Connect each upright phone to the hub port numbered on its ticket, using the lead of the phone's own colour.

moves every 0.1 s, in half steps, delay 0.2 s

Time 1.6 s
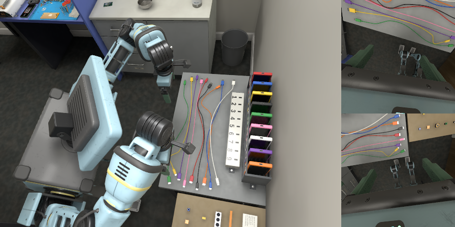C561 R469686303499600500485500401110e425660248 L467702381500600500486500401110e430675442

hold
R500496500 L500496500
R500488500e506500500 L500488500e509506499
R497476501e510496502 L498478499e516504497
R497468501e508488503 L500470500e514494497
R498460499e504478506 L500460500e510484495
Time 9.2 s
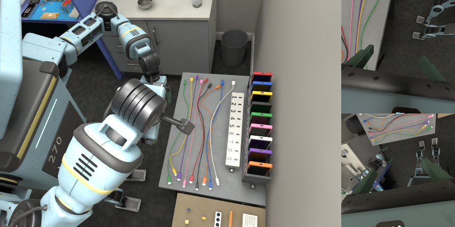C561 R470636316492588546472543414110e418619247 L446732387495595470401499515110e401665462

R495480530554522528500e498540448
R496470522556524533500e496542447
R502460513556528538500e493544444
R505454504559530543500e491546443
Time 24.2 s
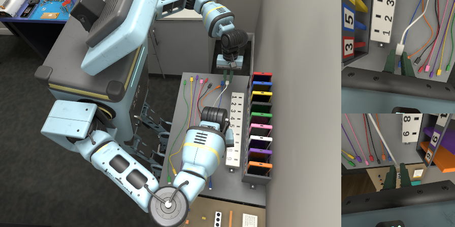C561 R511721313506597477600494500011e473654258 L530738408493594468403500523014e496675492

R521456533538506498500 L479504447475500505500
R523456532538506498500 L479504447476498505500
R526458529537506501500 L477504447476500505500
R528462525535506499500 L480504451478500504500
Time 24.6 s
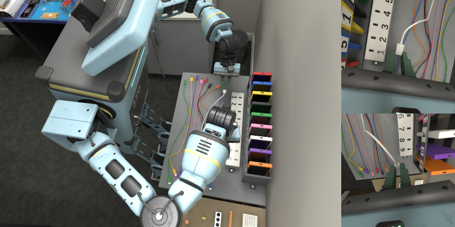C561 R516711320507600505600494493011e469655254 L526739396490587451403501522014e496679490

R519478514522504500500 L490502471486500503500
R507492505 L496502491
hold
hold
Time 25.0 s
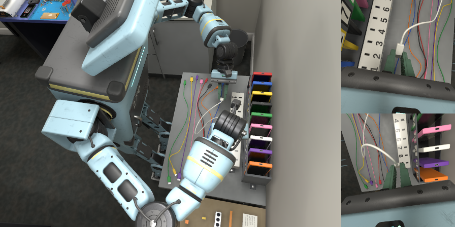C561 R521704325508596527599495487011e467656252 L522740387487578439402501522014e495683488

R500502500 L500500500
hold
R500502500
R498504500
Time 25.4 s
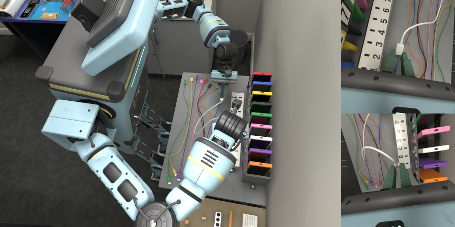C561 R521704325508596528599496487011e467656252 L522740387487578439402501522014e495683488

hold
hold
hold
R525486503516502499500 L489502478491498504500
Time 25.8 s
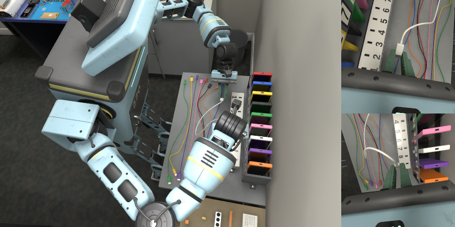C561 R521704325508596528599496488011e467657252 L522740387487578439402501522014e495683488

R552472506530504498500 L481504455479498506500
R575472499536506499500 L479504447476500505500
R590480492538506498500e513520514 L481502449476500505500e497526484
R595496487535506499500e521524522 L479502449476498505500e496528482
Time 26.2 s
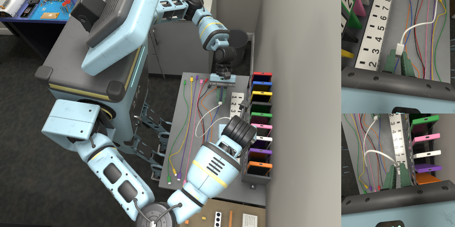C561 R529700326509591541599497485011e467658252 L519740380485572432402500521014e495686487

R591510486530506498500e527530531 L479502449475498505500e492532481
R566536495518504498500e522534530 L479502447475500505500
R538554505508502498500e515530524 L482502453478500504500
R514544507 L486502472487498505500
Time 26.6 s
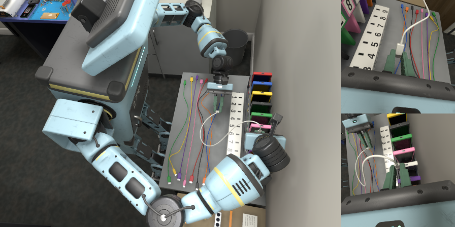C561 R548701323511578561598501481011e472664257 L515740369484558420402501520014e494693483

L496498491
hold
hold
R500502500
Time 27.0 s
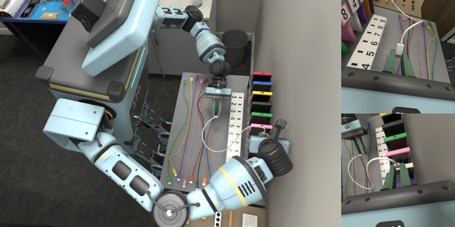C561 R551708324512577562598500480011e474668261 L513741364483550415402500520014e493698480

hold
hold
hold
R502510502
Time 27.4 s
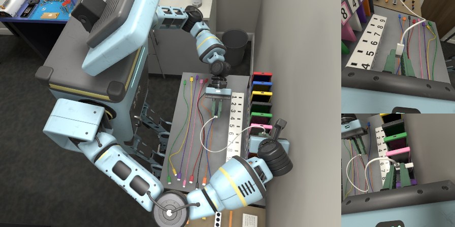C561 R551708324512577562598501480011e474668261 L513741364483550415402500520014e493698480

R503518504
R503524505498502500500 L500500500
R505522503498502498500
R503518504
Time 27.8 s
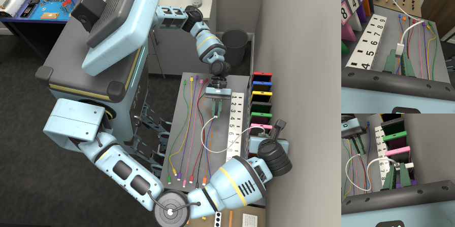C561 R551711325512578562598501480011e474669261 L513741364483551415402500520014e493698480

R500516500
R500516500
R500516500
hold
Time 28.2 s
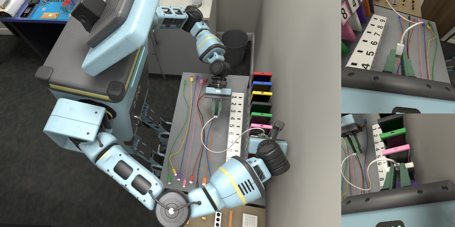C561 R552714325513578561598500480011e474671262 L513741364483551415402500520014e493698480

hold
hold
R500512498
R500516498
R500520498
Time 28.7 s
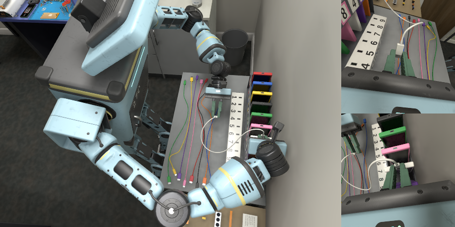C561 R552715325513578562598500480011e474672262 L513741364483551415402500520014e493698480

R500520498
R500522498
hold
hold
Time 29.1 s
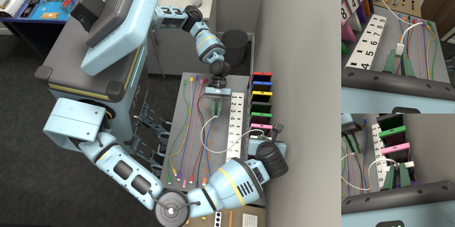C561 R552716325513577563598499480011e474673262 L512741364483551415402500520014e493698480

hold
R500512498
R500504498496500501511
R500504500496500501500
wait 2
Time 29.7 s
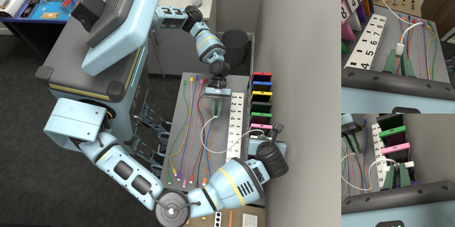C561 R552717325513578562598500480022e474673262 L513741364483551415402500520014e493698480

R500492498
R498464492
R497434484502500500500e495466485
R494418481e492460481
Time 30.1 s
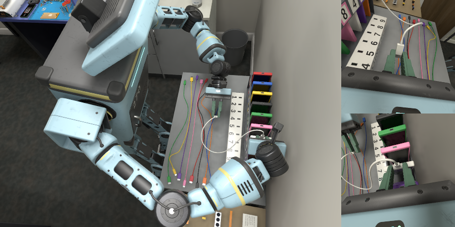C561 R552716325513578561598500480022e474672262 L513741364483551415402500520014e493698480

R489424484504504501500e490466480
R467448507507514505500
R444470528507526507500
R429490543510532508500
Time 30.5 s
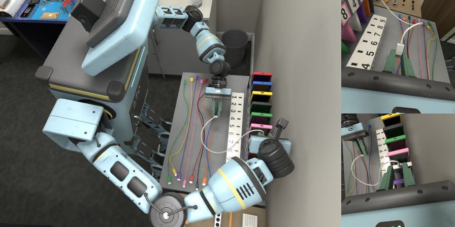C561 R550701322514577562598500478022e472665258 L513741364483551415402500520014e493698480

R426500548512532508500
R432510546510532510500
R441512541510534510500e469496478
R448516537512534510500
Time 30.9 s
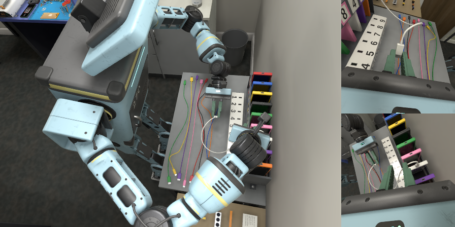C561 R537697330524573563590507458022e462665249 L513741364483550415402500520014e493698480

R458518533512534510500
R465526529511534512500
R471528526510534510500
R474530524510534510500
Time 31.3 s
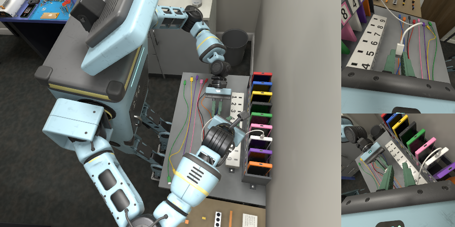C561 R524700339536570561574518435022e457666245 L513741364483551415402500520014e493697480

R474530524510534510500
R474530524510534510500
R474530524510534510500
R476528523510534510500
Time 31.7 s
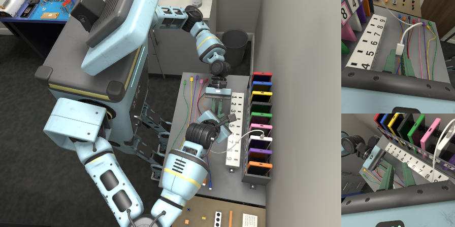C561 R518707344546569556554528421022e456672247 L513741364483551415402500520014e493697480

R476530523510536508500e509546523
R474530524510534508500
R472530524510534510500
R474530522510534510500
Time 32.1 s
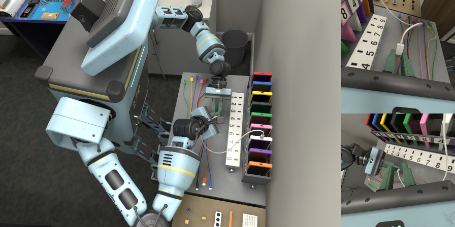C561 R514712349554569549533536413022e457680250 L513741364483551415402500520014e493697480

R474530522510534510500
R472530522510534508500
R474532524510534508500
R481540526510530508500e502554549
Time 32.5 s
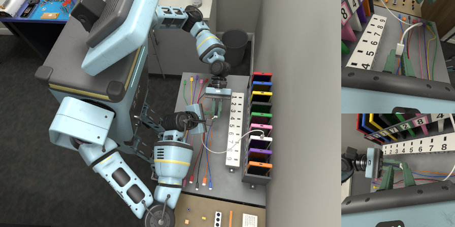C561 R508719354560570539508544411022e459692258 L513741364483551415402500520014e493697480

R491550528507524507500e499548547
R506556527503514504500e495538538
R515554524e495524527
R513534514500500500500
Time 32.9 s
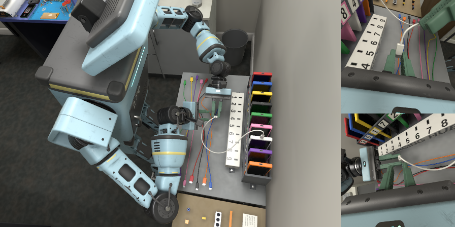C561 R503728360564571530485550415022e459704268 L513741364483551415402500520014e493698480

hold
R500500500
hold
hold
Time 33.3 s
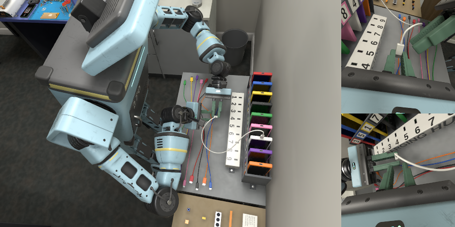C561 R506735363564571529483550415022e458707272 L513741364483551415402500520014e493698480

hold
R500498500
hold
hold
hold
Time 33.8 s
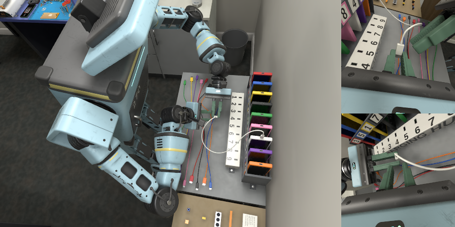C561 R506735363564571529483550415022e458707272 L513741364483551415402500520014e493698480

R510502500
R520504498
R524506497500502500500
R524506497
R524506499
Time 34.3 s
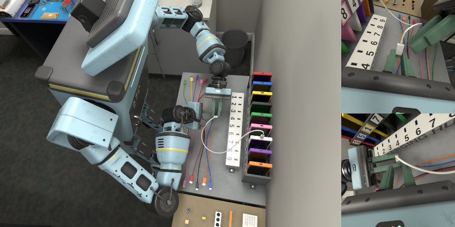C561 R508735363564571529483550415022e458707272 L513741364483551415402500520014e493698480

R522506498
R514504499
hold
hold
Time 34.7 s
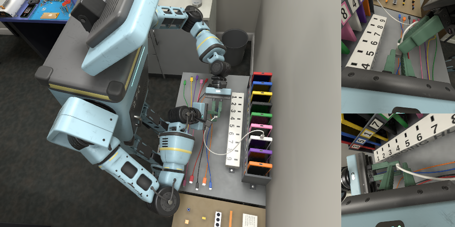C561 R513737362564571529482550415022e459707272 L513741364483551415402500520014e493698480

R500500498500500500478
hold
R500500500
hold
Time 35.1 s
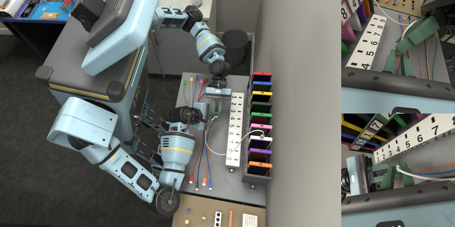C561 R513737362564571529482550415007e459706272 L513741364483551415402500520014e493698480

hold
hold
hold
L500500500500500500512
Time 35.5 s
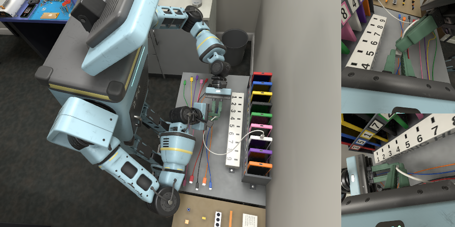C561 R513737362564571529483550415006e459706272 L513741364483551415402500520014e493698480

hold
hold
hold
L504490520
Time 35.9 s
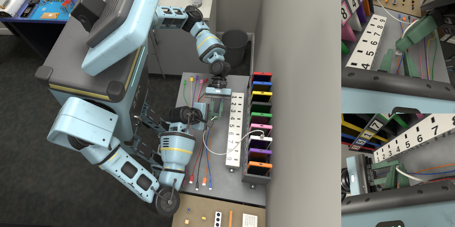C561 R513737362564571529483550415006e459706272 L513741364483551415402500520026e493698480

L510470557502500500500
R503502504492500502500 L514468587512500498500
R508504511480500504500e537490533 L516484599524500495500
R513506516471500506500e551486551 L514502597529500494500
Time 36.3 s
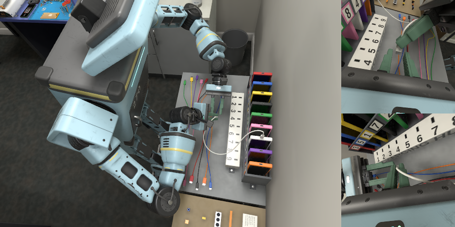C561 R513737362564571529482550415006e459706272 L514738370483551416402500520026e491695484

R513506516467500507500e550486557 L513510593533500493500
R513504516467500507500e547486560 L512512591535502493500
R513504516469500506500e543486561 L510512592535502493500
R517504515469500506500e539484561 L511512594537500492500
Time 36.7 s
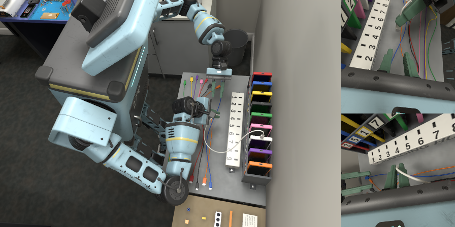C561 R516738365561578512481529406006e471703285 L517737393486570430402500520026e487681498

R523504514469500506500e535480562 L513510593537500492500
R533506510473500506500 L513510593535500493500
R545510501482500504500 L511512596535500493500
R554512493492500502500 L509508574527500494500
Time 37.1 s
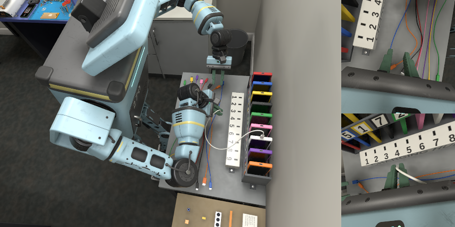C561 R520739368558581495480509402006e477701295 L519739411490585449402500520026e484675502

R557510489 L505502534514500497500
R543508489500500500500
R521504494
hold
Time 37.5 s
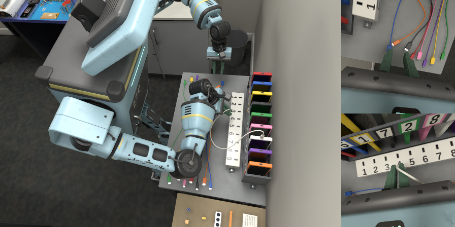C561 R532742367556582488480499402006e480698299 L521741426494594466402500520026e481671506

hold
hold
hold
R514506497
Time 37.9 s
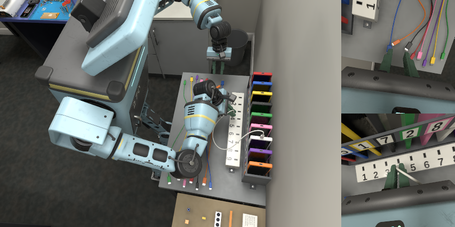C561 R534742366556582488480500402006e480697299 L521741426493594466402500520026e481671506

R528512496e507492503
R534512495
R529510494 L500500500
R518512496
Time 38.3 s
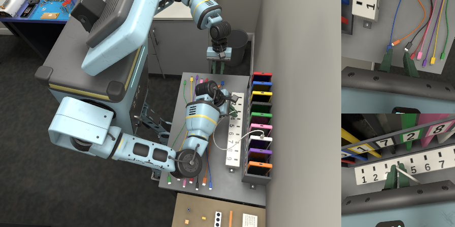C561 R536743366556582488480499402006e481697300 L521741426493594466402500520026e481671506

R506514499
R500516500
R498514500
R498510500
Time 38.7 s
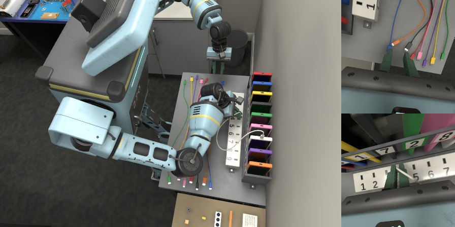C561 R541746365556582488480500402006e481697300 L521741426493594466402500520026e481671506

hold
hold
R498512500
R498518498
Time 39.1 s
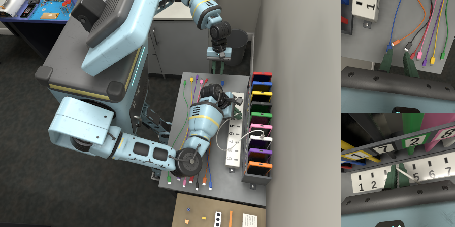C561 R540747365557581488480500402006e480698301 L521741426493594466402500520026e481671506

R498522498
R498522498
R498522498
hold
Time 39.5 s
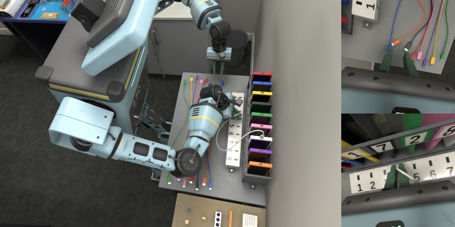C561 R540749365557581488480500402006e480698301 L521741426493594466402500520026e481671506

hold
hold
R498512498
R498504500501500504511
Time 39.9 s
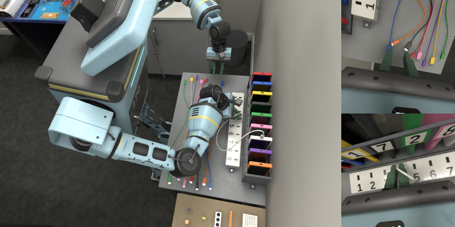C561 R540749365558581488480500402006e480698301 L521741425493594466402500520026e481671505

R498502500
hold
hold
R498494500 L500502500500500500497
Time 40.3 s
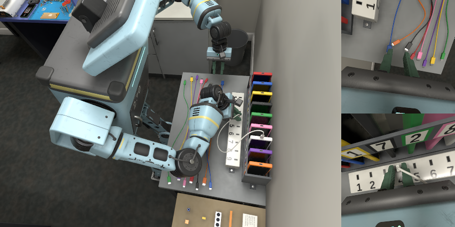C561 R540749365557582488480500402017e480699301 L521741426493594466402500520026e481672506

R490474502e505486495 L502506500502500500500
R476454505498498498500e509482492 L502508502504500499500
R453450510493494506500e509482494 L502508502506500499500
R431458512490488512500e508488500 L502508502506500501500
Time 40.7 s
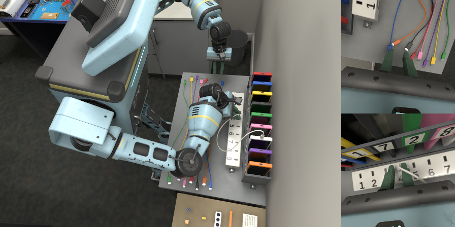C561 R539745365557581488480500402017e480698300 L521741426494594467402501520023e482672505

R423464512486482519500e509488502 L504506501506500499500
R423478503482480524500e507490505 L502508502506500499500
R437488492482480524500e505490497 L502508502504500499500
R453496479482480524500e506486489 L502508502504500499500
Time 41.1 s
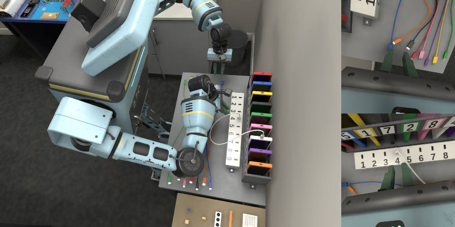C561 R524736367550586487491490401017e482694299 L522743426494596471402500520023e483672504

R466504464483480526500e507474476 L502510502506500499500
R477506456483478526500e512462469 L504508499506498499500
R484508450482478524500e514456467 L504506499506498499500
R484512450482480524500e512454469 L502508502
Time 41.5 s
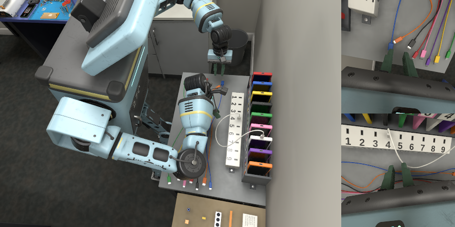C561 R514736361534592481512476404017e484688295 L523745426495597475402500520023e484673503

R484508450482480524500e511452473 L505506503504500499500
R484508450482480524500e509454476 L502508502506500499500
R484510450482480524500e503470477 L502510500506500499500
R483508448482480524500e500480480 L504506501506500499500
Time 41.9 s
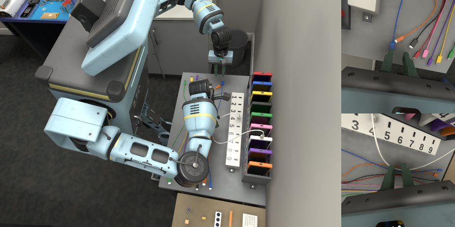C561 R511737351523594474529468410017e486681290 L523746427496597478402500519023e485674502

R484508450482480524500e500474482 L502506502506500499500
R486506450482480524500e503466485 L502508502504500499500
R486506450482480524500e504468487 L502508502504500499500
R483508448482478524500e504470489 L502510502506500499500
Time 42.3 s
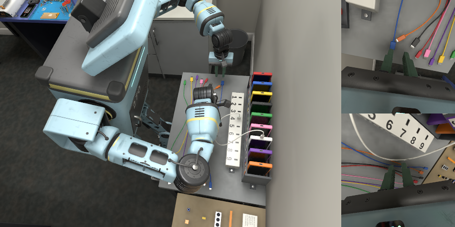C561 R507739339510593463551464422017e487672285 L524748427497598482402500519023e487675500

R483506448482478524500e504468491 L502508502506500499500
R485504448482480524500e501476494 L504506501504500499500
R486506450482480524500e498486492 L504506501504500499500
R486506450482480524500e501480496 L502508502506500499500
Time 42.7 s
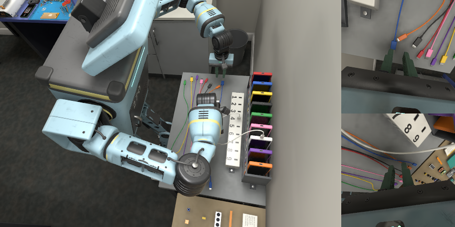C561 R504740329501589454567465434017e488667283 L524749427497599486402500519023e488676499

R486506450482480524500e506474501 L502508502506500499500
R488504449482480524500e504478499 L504506501506500499500
R486504450482480524500 L502508502
R487504447482480524500 L502506502504500499500
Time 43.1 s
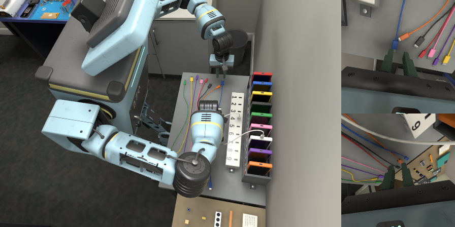C561 R501742318494582442582471450017e488663282 L525751427498599490402500519023e489677498

R487504447482480524500 L502508502506500499500
R488504449482478522500 L504508501506498499500
R488504451484478522500 L502508502506498499500
R488506449484480524500 L502508502506500499500
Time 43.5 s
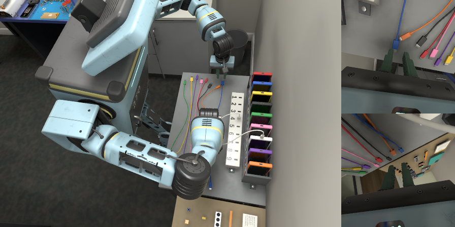C561 R498743305490570430594483469017e487662281 L526753428499600494402500519023e490678496

R492510449482480524500 L502506502
R498518451482480522500 L504506501504500499500
R513538465489486515500e503518516 L502508502506500499500
R525552481 L502508502506500499500
